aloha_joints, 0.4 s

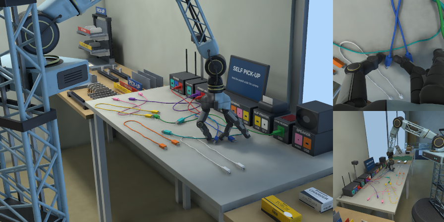R joints 29 57 -16 104 27 23 -2, 522 -427 24, -6 -3 -100, 49 -87 0, 26, tips 0 -27 176, 30 118 163, 0 22 177, -30 120 161. Torso joints 634. Base. Camera -932 -1194 705, 78 53 -33, 55 -83 -4
[0.499, 1.001, -0.281, 1.820, 0.465, 0.404, -0.035, 0.17, 0.000, -0.027, 0.176, 0.030, 0.118, 0.163, 0.000, 0.022, 0.177, -0.030, 0.120, 0.161, 0.634, 0.000, 0.000, 0.000]

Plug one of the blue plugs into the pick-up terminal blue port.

[0.490, 0.969, -0.294, 1.834, 0.457, 0.423, -0.030, 0.16, 0.000, -0.025, 0.176, 0.030, 0.125, 0.157, 0.000, 0.023, 0.178, -0.030, 0.124, 0.157, 0.635, 0.000, 0.000, 0.000]
